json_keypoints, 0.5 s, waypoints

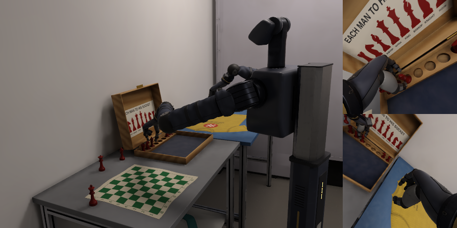R 543 -223 223, -1 1 -100, 94 34 0, 22, tips 15 21 124, 15 73 125, 6 43 74, -10 40 66, -21 39 59. L 696 175 62, 4 1 -100, -95 -32 -4, 22, tips 16 -21 124, 15 -72 126, 7 -43 74, -10 -40 63, -22 -40 57. Base. Camera -555 1191 608, 71 -67 -24, -69 -72 -4
{"right": {"points": [543.3, -223.8, 342.6, 523.1, -230.4, 222.6, 562.3, -216.1, 222.5], "thumb": [15.2, 21.2, 124.1], "index": [15.0, 72.7, 125.4], "middle": [6.1, 43.1, 73.7], "ring": [-10.1, 40.4, 66.2], "little": [-21.2, 39.4, 59.3]}, "left": {"points": [690.8, 174.0, 182.1, 675.9, 168.8, 61.3, 715.4, 182.1, 63.0], "thumb": [15.5, -21.1, 124.4], "index": [15.4, -72.1, 125.7], "middle": [6.6, -43.5, 73.6], "ring": [-9.6, -40.3, 63.5], "little": [-21.7, -39.5, 57.2]}, "base": [0.0, 0.0, 0.000]}

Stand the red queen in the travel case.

{"right": {"points": [543.5, -223.5, 343.1, 523.5, -229.9, 223.2, 562.1, -215.8, 223.1], "thumb": [15.3, 21.2, 124.2], "index": [14.7, 71.5, 125.3], "middle": [5.7, 43.6, 73.8], "ring": [-10.2, 40.4, 66.4], "little": [-20.9, 39.5, 59.3]}, "left": {"points": [659.5, 166.5, 247.9, 645.9, 161.7, 127.1, 684.1, 174.5, 129.0], "thumb": [15.5, -22.1, 124.4], "index": [15.9, -71.9, 125.6], "middle": [6.6, -43.6, 73.8], "ring": [-9.6, -40.2, 65.5], "little": [-21.6, -39.3, 58.2]}}
